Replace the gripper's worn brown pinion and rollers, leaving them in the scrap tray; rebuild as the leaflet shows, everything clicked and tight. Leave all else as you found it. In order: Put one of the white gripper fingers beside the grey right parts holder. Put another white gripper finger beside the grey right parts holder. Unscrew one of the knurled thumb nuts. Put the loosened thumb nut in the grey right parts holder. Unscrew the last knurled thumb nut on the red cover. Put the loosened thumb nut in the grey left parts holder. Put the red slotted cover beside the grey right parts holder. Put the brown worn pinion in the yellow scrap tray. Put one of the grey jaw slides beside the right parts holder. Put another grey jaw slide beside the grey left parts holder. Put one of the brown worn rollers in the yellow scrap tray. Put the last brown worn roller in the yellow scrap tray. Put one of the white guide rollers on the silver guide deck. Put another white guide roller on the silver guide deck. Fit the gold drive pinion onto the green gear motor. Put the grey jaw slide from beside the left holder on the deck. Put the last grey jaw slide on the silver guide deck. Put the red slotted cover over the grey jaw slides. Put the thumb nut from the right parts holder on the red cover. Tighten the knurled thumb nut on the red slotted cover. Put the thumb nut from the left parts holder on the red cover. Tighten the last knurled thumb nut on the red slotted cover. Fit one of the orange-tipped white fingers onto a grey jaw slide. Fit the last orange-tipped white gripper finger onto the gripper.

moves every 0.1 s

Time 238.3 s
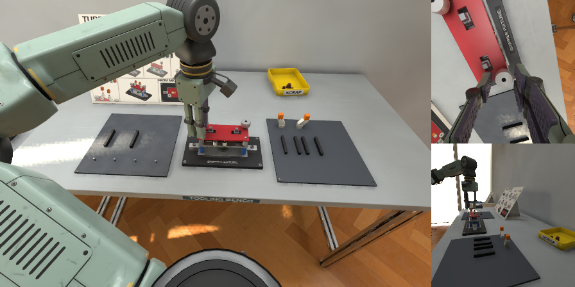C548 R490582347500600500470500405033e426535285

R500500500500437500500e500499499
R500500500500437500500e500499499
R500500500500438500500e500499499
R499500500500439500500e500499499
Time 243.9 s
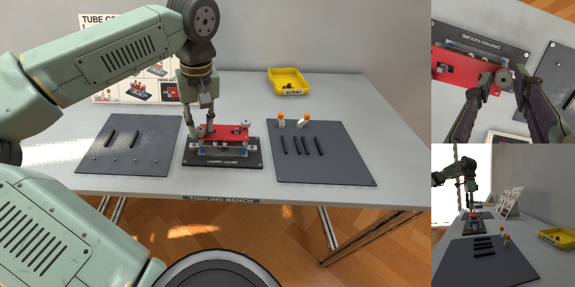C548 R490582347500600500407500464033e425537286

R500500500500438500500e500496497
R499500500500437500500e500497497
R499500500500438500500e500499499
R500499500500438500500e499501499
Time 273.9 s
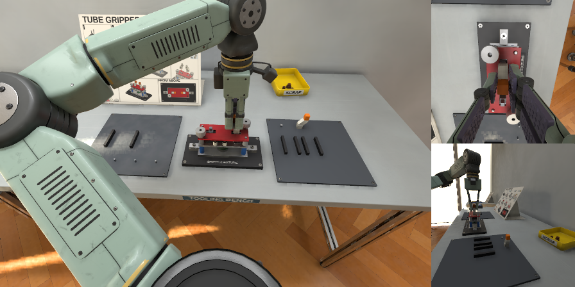C548 R511581351503600500495500400020e435539303

hold
hold
hold
hold
R500494500
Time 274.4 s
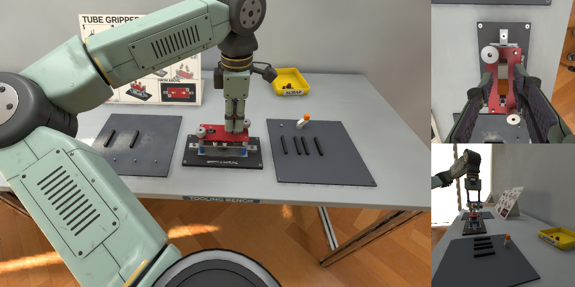C548 R511580351503600500495500400030e435539303

R500487500
R501478500
R503472501
R516478507
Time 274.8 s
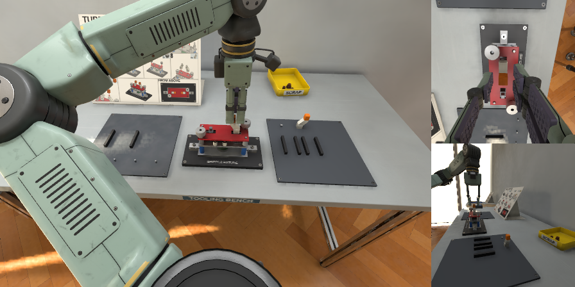C548 R512572351503600500495500400030e437536303

R534490514500500501500
R546504520
R550513522
R550517522
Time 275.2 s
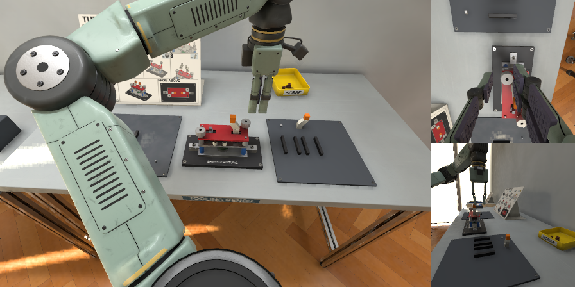C548 R526571357502600499495500400030e451533314

R550519522501501500500
R551519522501500501500
R550519521
R551519522501500500500
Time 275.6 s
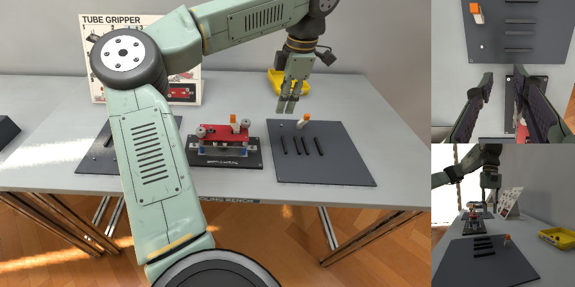C548 R549579367501600499495499400030e470535325

R550520522
R546519520501500500500
R541518518
R528516513
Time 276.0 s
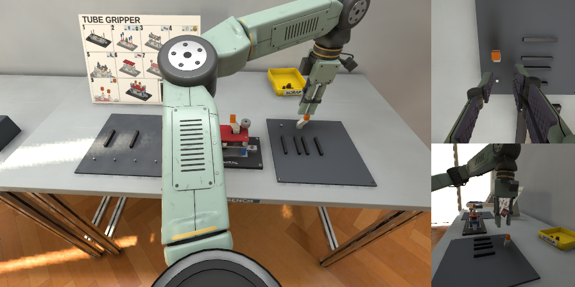C548 R568587375500600499495499400030e490539332

R514515507
R505510503
hold
hold
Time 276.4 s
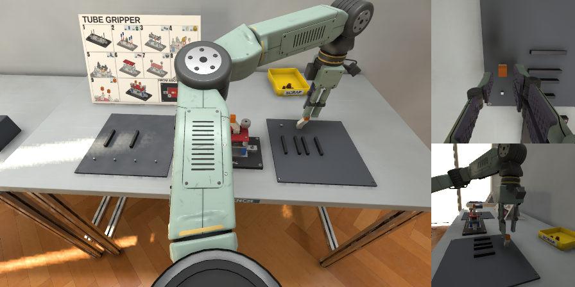C548 R572591377500600500495500400030e494542333

hold
R500506500
R500513501
R500519501
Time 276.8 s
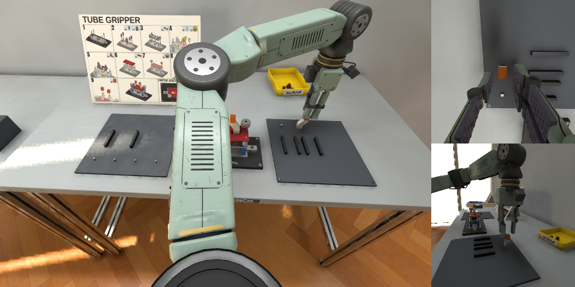C548 R572593377500600500495500400030e493543334

R500521500
R500518500
R500513500
R500507500
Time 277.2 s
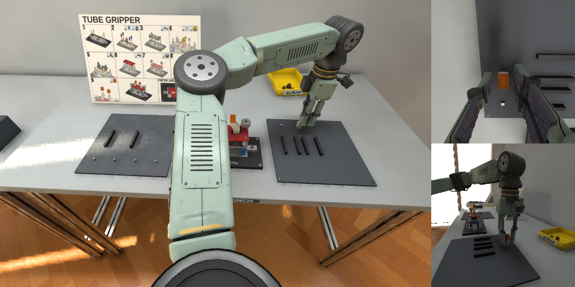C548 R572601377500600500495500400030e492546334

hold
hold
hold
R501500500500500500470
hold
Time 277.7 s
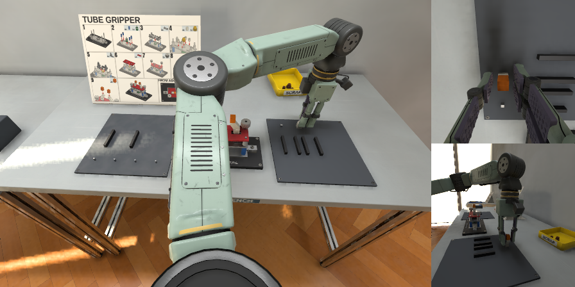C548 R572601377500600500495500400029e492546335

R500500500
hold
hold
hold
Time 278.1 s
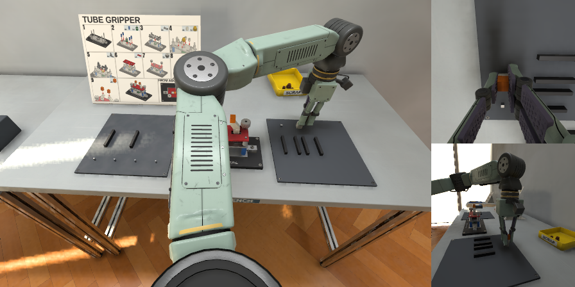C548 R572601377500600500495500400014e492546335

hold
hold
hold
hold
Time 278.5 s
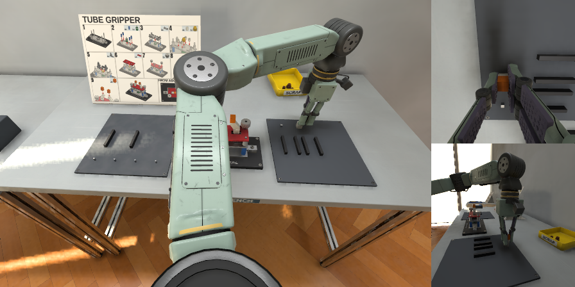C548 R572601377500600500495500400013e492546335

R500497500
R500491500
R494484498
R485478495
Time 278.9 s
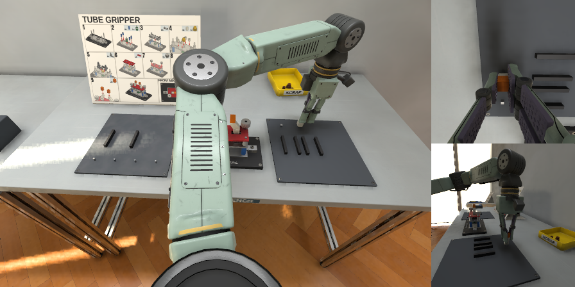C548 R572599377501600500495500400013e492545334

R472475490
R460473486
R453473484
R450472483
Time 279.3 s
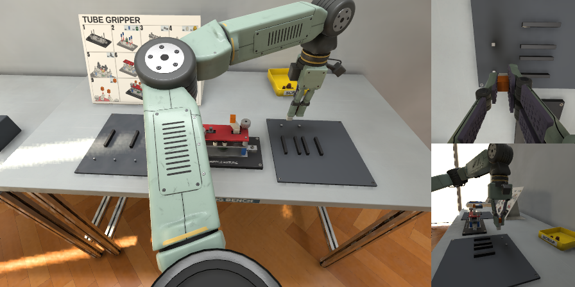C548 R557587372501600501495501400013e477538329

R450472482
R451473482
R450473483
R449472483
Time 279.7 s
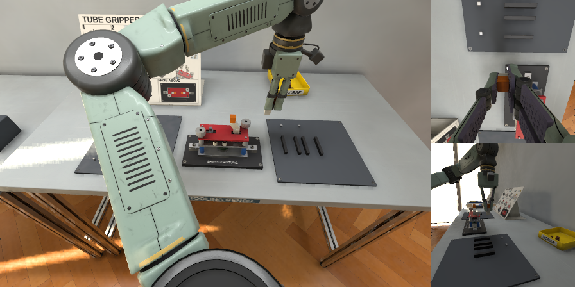C548 R536575364501600501495501400013e459533319

R449474482499501501500
R448476482
R448483482
R446492482
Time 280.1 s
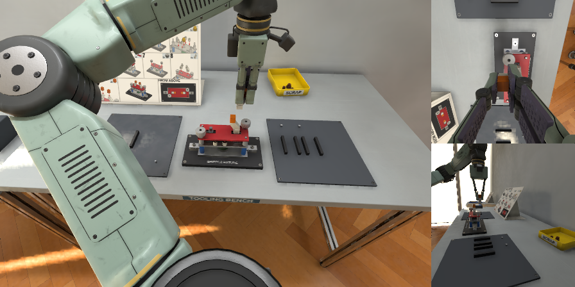C548 R517566358501600501494501400013e444531306

R451507483
R465524488
R479531493
R491525497
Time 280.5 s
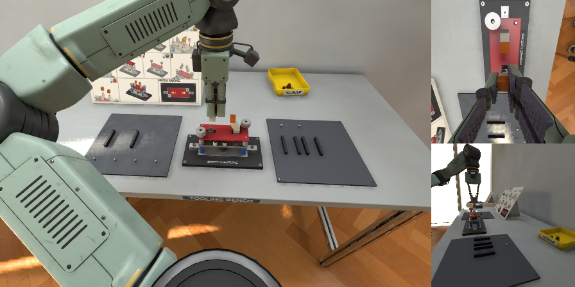C548 R499573352500600500494501400013e432537297

R497515499
hold
hold
hold
R501501500
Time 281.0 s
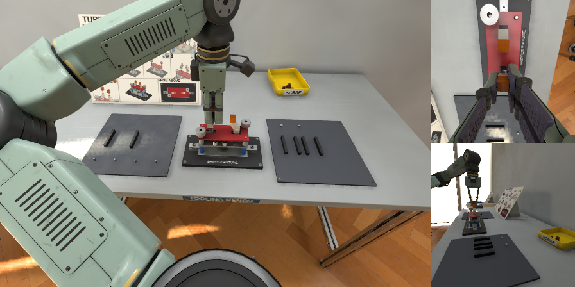C548 R498577351500600500494500400013e430539297

R501502500500500499500
R501503500
R500504500
R500505500
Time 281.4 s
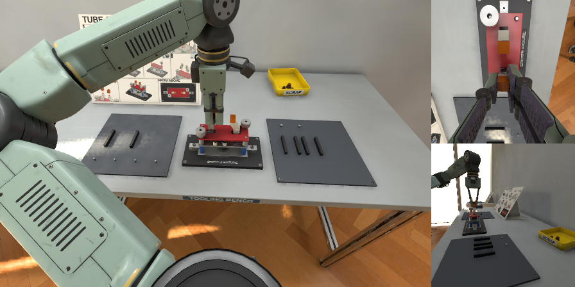C548 R499578351501600500494500400013e430540297

R500505500
R500506500
R500505500
R500504500
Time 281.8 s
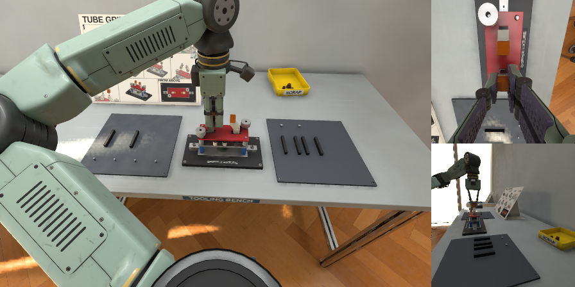C548 R499580351501600500494500400013e430541297

R500505500
R500505500
R500507500
R500509500
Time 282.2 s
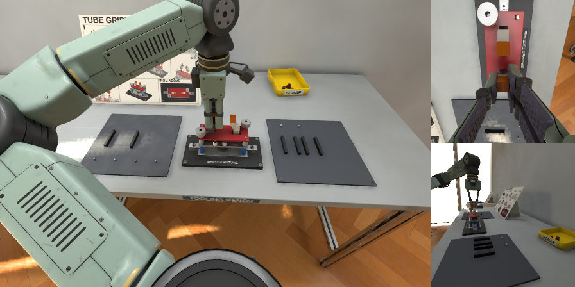C547 R499581352501600501494501400013e430542297

R500511500
R500512500
R500501501
hold
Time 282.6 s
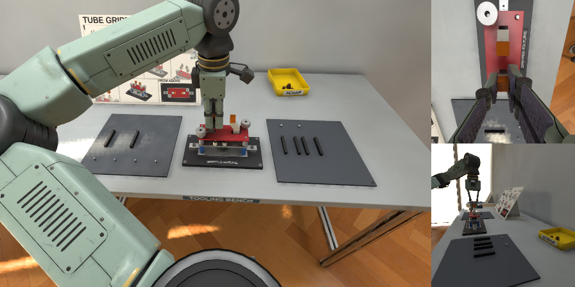C547 R499581352501600500494500400013e430542297

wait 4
R500500500
hold
hold
hold
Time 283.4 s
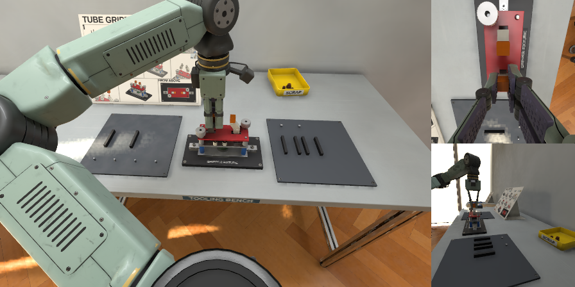C548 R499581351501600500494500400013e429542297

R500500500500500500540
R500500500500500500540
R500500500500500500540
R500500500500500500540
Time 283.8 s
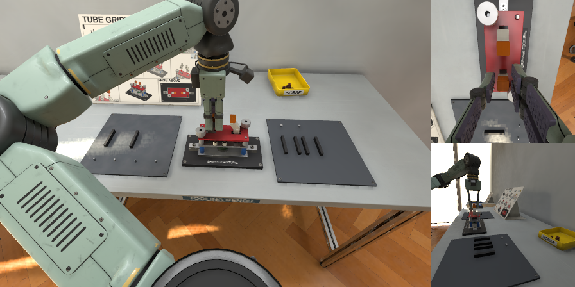C548 R499581351501600500494500400029e429542297

R500500500500500500540
R500500500500500500540
R500500500500500500538
hold
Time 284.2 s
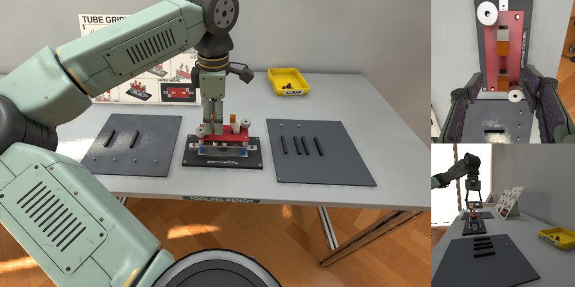C548 R499581351501600500494500400060e429542297

hold
hold
hold
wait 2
R500494500
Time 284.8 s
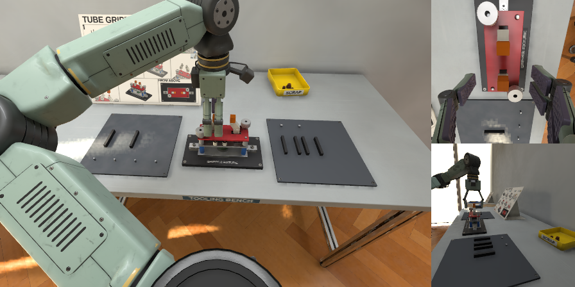C548 R499581351501600500494500400080e429542297

R500486500
R500473499
R500462498
R501460490
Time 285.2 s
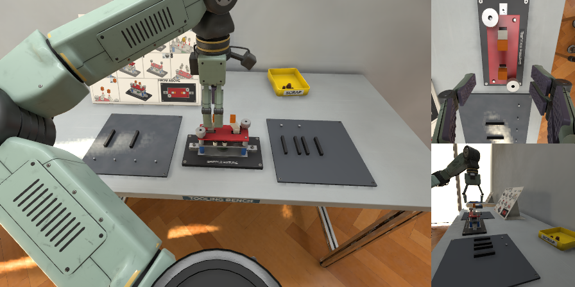C548 R499570351501600500494500400080e431537296

R501463483
R500474482
R499486487
R500495493
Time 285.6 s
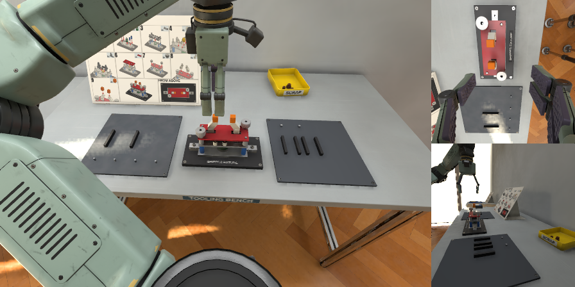C547 R499559345501600501494501400080e432532293

R500498497
hold
hold
hold
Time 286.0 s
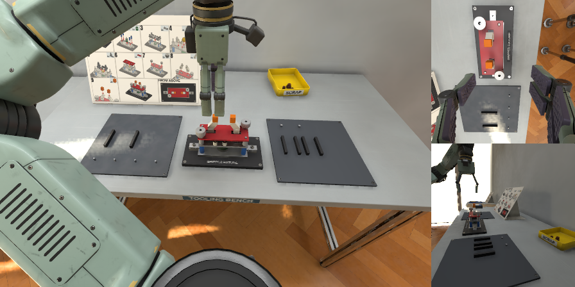C548 R499558344501600500494500400080e432531292

hold
hold
hold
hold
